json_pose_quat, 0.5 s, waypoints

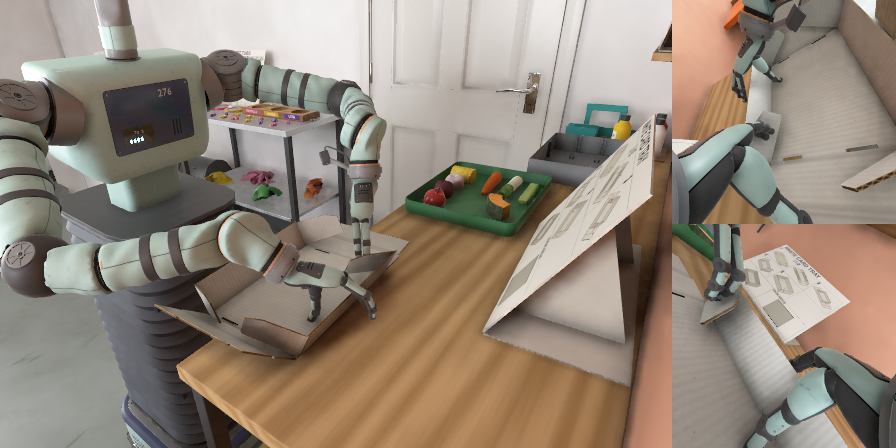R 623 -55 883, 27 13 -95, 86 41 30, 81, tips 15 -15 100, 18 89 104, 4 90 105. L 531 132 914, -18 24 -95, -58 76 30, 81, tips 12 31 89, 18 -109 90, 4 -110 91. Base. Camera 951 -472 1315, -55 70 -45, 80 60 -4
{"right": {"position": [0.623, -0.055, 0.883], "rotation": [0.080, 0.525, 0.837, 0.129], "gripper": 0.081, "thumb": [0.015, -0.015, 0.100], "index": [0.018, 0.089, 0.104], "middle": [0.004, 0.090, 0.105]}, "left": {"position": [0.531, 0.132, 0.914], "rotation": [0.049, 0.316, -0.937, -0.142], "gripper": 0.081, "thumb": [0.012, 0.031, 0.089], "index": [0.018, -0.109, 0.090], "middle": [0.004, -0.110, 0.091]}, "base": [0.000, 0.000, 0.000]}

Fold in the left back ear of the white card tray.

{"right": {"position": [0.623, -0.055, 0.877], "rotation": [0.085, 0.525, 0.836, 0.134], "thumb": [0.012, -0.016, 0.099]}, "left": {"position": [0.516, 0.175, 0.919], "rotation": [0.048, 0.316, -0.937, -0.138], "index": [0.018, -0.110, 0.090], "middle": [0.003, -0.110, 0.090]}}
